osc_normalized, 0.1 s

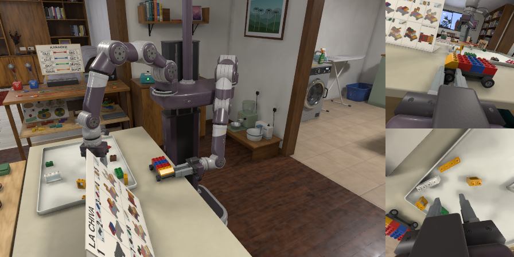R 247 -576 86, 0 1 -100, -53 -85 -1, 46. L 326 -259 22, -2 -100 1, -100 2 -1, 27. Base. Camera 1192 -638 662, -80 43 -41, 47 88 1

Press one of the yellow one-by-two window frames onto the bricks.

[-0.036, -0.115, -0.011, 0.000, 0.000, -0.039, 0.03, 0.000, 0.000, 0.000, 0.000, 0.000, 0.000, 1.00, 0.000, 0.000, 0.000]
